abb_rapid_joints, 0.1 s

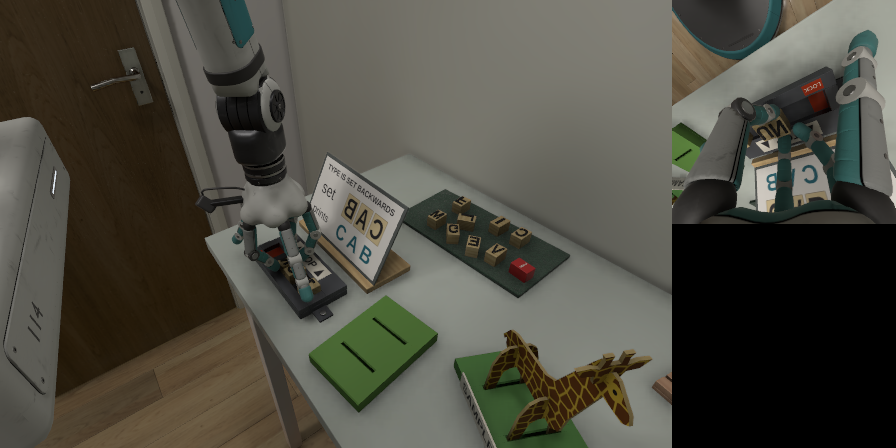R joints -36 44 124 -12 14 33, 386 222 39, 1 -5 -100, 97 26 0, 27, tips 0 -22 147, 100 -32 140, 12 16 145, -13 20 146, -100 -33 140. Torso joints 832. Base. Camera 267 -270 482, 31 73 -61, 89 -45 -7
MoveAbsJ [-35.9,43.7,123.8,-12.2,13.9,32.8], vmax, fine, tool0;
g_MoveTo 27.4;
Set_thumb [0.0,-21.7,146.6];
Set_index [100.3,-32.5,139.6];
Set_middle [11.6,15.8,145.3];
Set_ring [-13.4,19.7,146.3];
Set_little [-100.4,-32.5,139.6];
Set_torso [831.9];
Set_base [0.0,0.0,0.0];

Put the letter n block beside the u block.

MoveAbsJ [-34.8,43.3,125.5,-17.2,11.9,36.7], vmax, fine, tool0;
g_MoveTo 12.8;
Set_thumb [0.0,-18.1,145.0];
Set_index [104.6,-34.0,136.5];
Set_middle [12.3,16.4,145.4];
Set_ring [-11.9,16.2,144.6];
Set_little [-104.7,-34.0,136.5];
Set_base [0.1,0.0,0.0];
